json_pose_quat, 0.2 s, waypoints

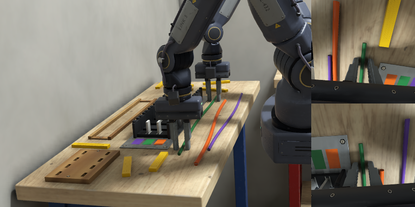R 359 -213 12, 0 -1 -100, -100 -2 0, 20. L 353 254 12, 0 0 -100, 100 6 0, 19. Base. Camera 42 1360 421, 31 -92 -25, -95 -30 -8
{"right": {"position": [0.359, -0.213, 0.012], "rotation": [0.002, 0.713, -0.702, 0.002], "gripper": 0.020}, "left": {"position": [0.353, 0.254, 0.012], "rotation": [0.000, 0.684, 0.730, -0.001], "gripper": 0.019}, "base": [0.000, 0.000, 0.000]}

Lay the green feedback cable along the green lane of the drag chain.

{"right": {"position": [0.359, -0.213, 0.013], "rotation": [0.001, 0.712, -0.702, 0.003], "gripper": 0.000}, "left": {"rotation": [0.000, 0.684, 0.730, 0.000], "gripper": 0.003}}
